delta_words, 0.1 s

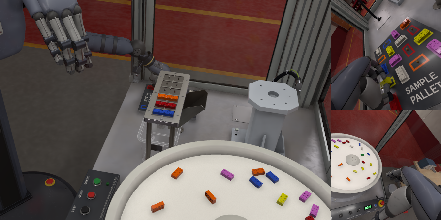R -153 341 587, 0 100 0, 68 0 -73, 96, tips 15 -12 123, 21 106 124, 4 106 125, -13 107 122, -28 104 102. L 41 978 1381, 6 99 16, -99 4 13, 4, tips 18 -33 106, 19 -59 108, 6 -45 62, -11 -42 56, -22 -41 51. Base. Camera 1721, 4 62 78, 100 -6 0

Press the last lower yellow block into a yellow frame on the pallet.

R right 0 L down 5 away 1 tipaway 0 close 4t500493496i501509495m500500501r500500500l501500500 B500500500
